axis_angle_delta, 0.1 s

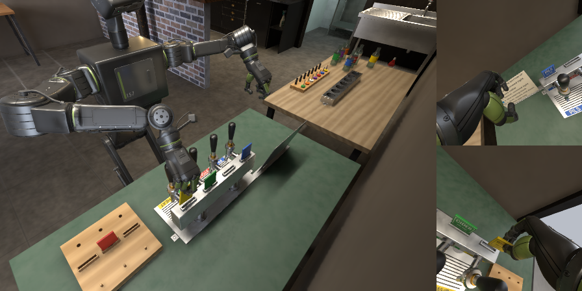R 578 -150 1049, 0 -17 -99, 100 1 0, 1, tips 15 38 124, 24 54 126, 7 54 125, -10 43 56, -22 42 51. L 486 288 1139, 0 -1 -100, -100 -3 0, 17, tips 17 -24 106, 17 -70 108, 6 -43 74, -10 -40 66, -21 -40 59. Base. Camera 903 -372 1590, -49 54 -69, 72 70 3

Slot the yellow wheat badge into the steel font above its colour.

right position: 0.1 0.1 -1.0; rotation: 0.12 -0.99 0.03 0.3; gripper: 0.0; thumb: 0.2 1.4 -0.5; index: -0.2 -0.7 -0.3; middle: -0.1 -0.5 -0.2; ring: 0.0 0.0 0.0; little: 0.0 0.0 0.0
left position: 0.0 0.0 0.0; gripper: 1.8; thumb: 0.0 0.1 0.0; index: -0.1 0.0 -0.1; middle: 0.0 0.0 0.0; ring: 0.0 0.0 0.0; little: 0.0 0.0 0.0
base: 0.0 0.0 0.0
